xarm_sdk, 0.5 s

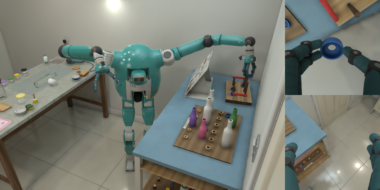R 533 -201 348, 72 27 -64, 35 -94 0, 126, tips 0 -75 146, 12 74 147, -12 74 147. L 279 795 255, 21 12 -97, -48 88 0, 36, tips 0 27 146, 12 -25 146, -12 -26 147. Base. Camera 1798 -74 1037, -86 5 -51, 7 100 -1
right.set_servo_cartesian([532.6, -201.0, 348.1, 179.8, -49.8, 20.8])
right.set_gripper_position(850)
right.move_thumb(0.0, -75.0, 145.6)
right.move_index(11.5, 73.7, 146.7)
right.move_middle(-11.5, 73.7, 146.7)
left.set_servo_cartesian([279.0, 794.8, 254.8, -180.0, 14.2, -151.3])
left.set_gripper_position(243)
left.move_thumb(0.0, 27.3, 145.6)
left.move_index(11.5, -25.4, 146.4)
left.move_middle(-11.5, -26.4, 146.8)
base.move(0.0, 0.0, 0.0)

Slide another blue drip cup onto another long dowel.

right.set_servo_cartesian([532.2, -200.6, 348.4, 179.7, -49.8, 20.9])
right.move_thumb(0.0, -74.9, 145.6)
right.move_index(11.5, 73.6, 146.8)
right.move_middle(-11.5, 73.6, 146.8)
left.set_servo_cartesian([224.6, 821.6, 254.6, -180.0, 14.2, -151.2])
left.set_gripper_position(144)
left.move_thumb(0.0, 20.2, 143.7)
left.move_index(11.5, -21.1, 145.6)
left.move_middle(-11.5, -21.5, 146.0)
